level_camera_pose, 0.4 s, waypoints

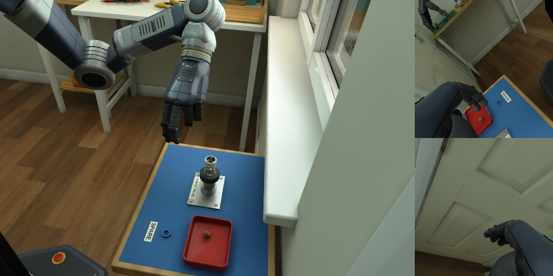R -169 300 -14, 0 100 0, 87 0 -49, 96, tips 15 -12 123, 21 106 124, 4 106 125, -13 107 122, -28 104 102. L -46 372 506, 0 100 0, 30 0 96, 67, tips 15 -6 124, 23 -88 125, 6 -88 126, -10 -41 66, -21 -39 59. Base. Camera 1325, 2 62 78, 100 -3 0
R458575247500600500587500451096t500500500i500500500m500500500r500500500l500500500 L489593377500600500530500596067t500500500i500500500m500500500r500500500l500500500 B500500500

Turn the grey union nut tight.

done
